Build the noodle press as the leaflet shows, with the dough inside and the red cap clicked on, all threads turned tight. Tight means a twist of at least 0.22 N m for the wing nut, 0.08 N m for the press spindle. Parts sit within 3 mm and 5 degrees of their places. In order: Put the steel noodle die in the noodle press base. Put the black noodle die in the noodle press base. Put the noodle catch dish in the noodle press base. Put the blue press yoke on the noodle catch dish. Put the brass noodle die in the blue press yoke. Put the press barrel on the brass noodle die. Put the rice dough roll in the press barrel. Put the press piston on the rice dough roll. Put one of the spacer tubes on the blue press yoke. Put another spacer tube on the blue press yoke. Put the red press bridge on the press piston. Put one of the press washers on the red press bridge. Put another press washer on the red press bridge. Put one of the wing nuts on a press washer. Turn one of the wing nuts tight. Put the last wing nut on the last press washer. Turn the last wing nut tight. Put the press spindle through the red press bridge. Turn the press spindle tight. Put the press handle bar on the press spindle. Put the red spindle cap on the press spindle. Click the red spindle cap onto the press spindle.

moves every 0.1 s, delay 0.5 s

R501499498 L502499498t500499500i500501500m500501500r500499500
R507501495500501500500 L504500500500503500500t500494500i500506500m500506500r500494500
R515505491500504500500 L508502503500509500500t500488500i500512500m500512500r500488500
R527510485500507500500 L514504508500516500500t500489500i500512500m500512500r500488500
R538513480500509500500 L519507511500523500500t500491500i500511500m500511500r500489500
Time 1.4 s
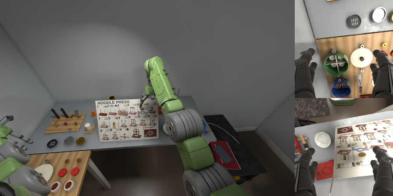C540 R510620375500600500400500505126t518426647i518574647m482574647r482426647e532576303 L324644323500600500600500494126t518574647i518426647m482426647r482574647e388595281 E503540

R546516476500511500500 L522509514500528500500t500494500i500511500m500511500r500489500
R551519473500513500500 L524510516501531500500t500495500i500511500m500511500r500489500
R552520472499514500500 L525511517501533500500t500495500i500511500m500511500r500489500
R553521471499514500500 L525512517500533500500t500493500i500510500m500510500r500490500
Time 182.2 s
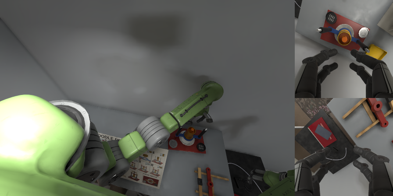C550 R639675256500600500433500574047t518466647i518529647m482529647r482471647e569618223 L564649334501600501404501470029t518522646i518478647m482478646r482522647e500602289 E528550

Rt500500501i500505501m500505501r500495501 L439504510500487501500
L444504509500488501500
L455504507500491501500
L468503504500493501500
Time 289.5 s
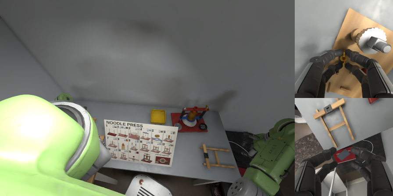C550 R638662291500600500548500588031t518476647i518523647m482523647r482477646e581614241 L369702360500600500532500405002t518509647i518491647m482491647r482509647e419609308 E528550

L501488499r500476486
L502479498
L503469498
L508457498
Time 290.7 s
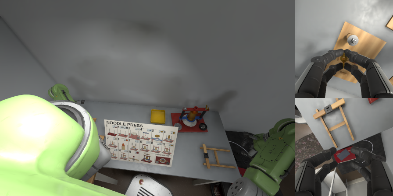C550 R638662291500600500548500588031t518476647i518523647m482523647r482477646e581614241 L377676359499600501532501405000t518507646i518493646m482493646r482507646e430606300 E528550

L561485495
L562487496499499499500
L562488497
L562491497500499498500
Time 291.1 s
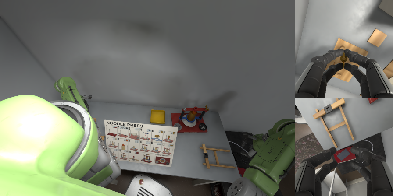C550 R637663291500600500548500588031t518476647i518523647m482523647r482477646e581615241 L398664357499600501533501405000t518507646i518493646m482493646r482507646e444606292 E528550

L562491498500499498500
L562493500
L561494501499499499500
L562496502
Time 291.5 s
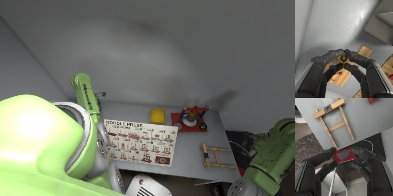C550 R637661291500600500548500588031t518476647i518523647m482523647r482477646e581614241 L423657356499600500534501406000t518507646i518493646m482493646r482507646e455605284 E528550

L562497503
L563497503500499499500
L562497503
L562497503500499499500
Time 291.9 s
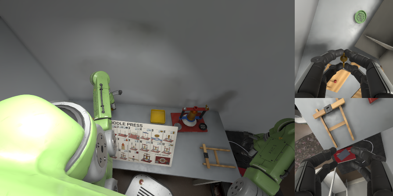C550 R637661291500600500548500588031t518476647i518523647m482523647r482477646e581614241 L449653356499600501535501406000t518507646i518493646m482493646r482507646e461607281 E528550

L562496502
L562495501500499498500
L562493501
L561492500500499499500
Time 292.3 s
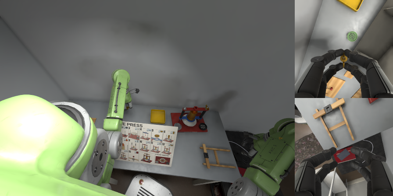C550 R637661291500600500548500588031t518476647i518523647m482523647r482477646e581614241 L475652357499600500536501407000t518507646i518493646m482493646r482507646e467606283 E528550

L561491500
L561490499500499499500
L560489498
L560488497
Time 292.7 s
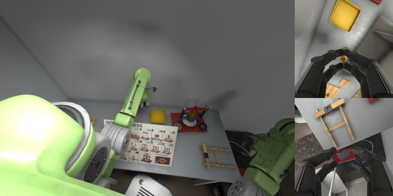C550 R637661291500600500548500588031t518476647i518523647m482523647r482477646e580614241 L500650358499600500537500407000t518507646i518493646m482493646r482507646e475602288 E528550

L560488497500499499500
L560487498
L558488498i500526485r500477487
L549494498
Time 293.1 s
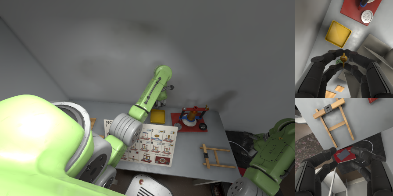C550 R637662291500600500548500588031t518476647i518523647m482523647r482477646e580614241 L526646358499600500538500408000t518507646i518493646m482493646r482507646e486596295 E528550

L538502498501499499500
L520511499
L506515499
L498511500
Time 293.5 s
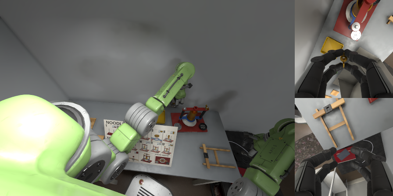C550 R637662291500600500548500588031t518476647i518523647m482523647r482477646e580614241 L551642357499600499539500408000t518507646i518493646m482493646r482507646e502588302 E528550

hold
L498500500500500499500
hold
hold
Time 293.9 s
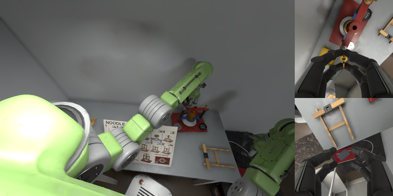C550 R637662291500600500548500588031t518476647i518523647m482523647r482477646e579614241 L564644357499600500540500408000t518507646i518493646m482493646r482507646e508587304 E528550

L499502500
L498504500
L498505501
L499505501
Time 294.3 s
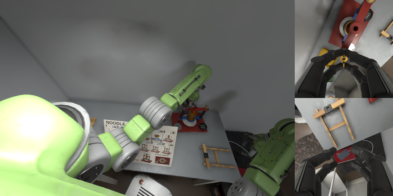C550 R637661291500600500548500588031t518476647i518523647m482523647r482477646e580614241 L565646357500600500540500408000t518507646i518493646m482493646r482507646e508588304 E528550

L499505500
L499505499
L499505499
L499505499
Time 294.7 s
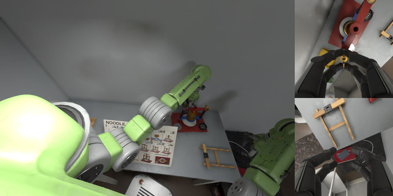C550 R637662291500600500548500588031t518476647i518523647m482523647r482477646e580614241 L565647357500600500540500408000t518507646i518493646m482493646r482507646e508589304 E528550

L498499499
hold
hold
hold
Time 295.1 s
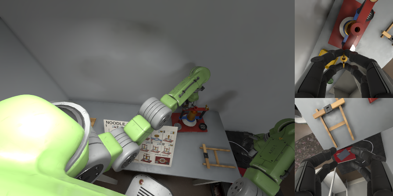C550 R637662291500600500548500588031t518476647i518523647m482523647r482477646e580614241 L565650357500600500540500408000t518507646i518493646m482493646r482507646e509590304 E528550

hold
hold
L498496500
L498493500
